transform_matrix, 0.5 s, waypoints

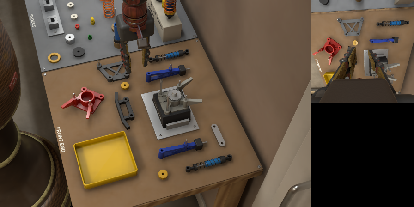R 570 59 132, 0 2 -100, 90 44 1, 39. Camera 738 -822 1191, -7 57 -82, 99 15 2
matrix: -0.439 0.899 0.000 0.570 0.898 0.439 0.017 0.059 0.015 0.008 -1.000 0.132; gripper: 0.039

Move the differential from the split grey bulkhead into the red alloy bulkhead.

matrix: -0.447 0.895 0.006 0.685 0.895 0.447 0.009 0.000 0.005 0.009 -1.000 0.168; gripper: 0.027
